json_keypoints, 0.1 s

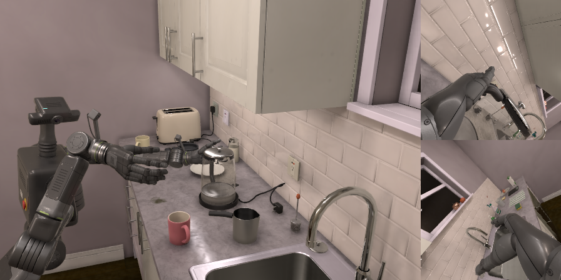R 216 -599 414, 95 -29 -13, -29 -95 -5, 96, tips 15 -12 123, 21 106 124, 4 106 125, -13 107 122, -28 104 102. L 675 -200 189, -6 -98 19, -99 4 -12, 0, tips 61 -97 79, 24 -69 101, 5 -70 106, -12 -66 101, -30 -60 86. Base. Camera -187 -1459 800, 52 79 -33, 83 -55 0
{"right": {"points": [101.9, -564.9, 430.3, 232.9, -543.8, 417.5, 198.8, -654.5, 411.5], "thumb": [14.9, -12.0, 123.1], "index": [21.1, 105.6, 124.2], "middle": [3.9, 106.3, 125.3], "ring": [-12.6, 106.7, 121.6], "little": [-28.1, 104.4, 102.2]}, "left": {"points": [682.7, -82.1, 166.8, 665.1, -199.3, 187.9, 684.9, -200.2, 190.3], "thumb": [61.0, -97.3, 79.1], "index": [23.6, -68.9, 100.6], "middle": [4.8, -70.4, 105.7], "ring": [-12.5, -66.1, 100.9], "little": [-30.0, -59.6, 86.3]}, "base": [0.0, 0.0, 0.000]}

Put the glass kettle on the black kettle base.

{"right": {"points": [101.9, -565.4, 430.1, 232.9, -544.3, 417.4, 198.7, -655.0, 411.4]}, "left": {"points": [682.6, -82.7, 165.5, 665.2, -200.0, 186.6, 685.1, -200.8, 188.9], "thumb": [64.1, -95.3, 79.8], "index": [22.6, -79.9, 104.6], "middle": [4.8, -80.4, 110.7], "ring": [-13.5, -76.1, 104.9], "little": [-31.3, -68.4, 91.5]}}
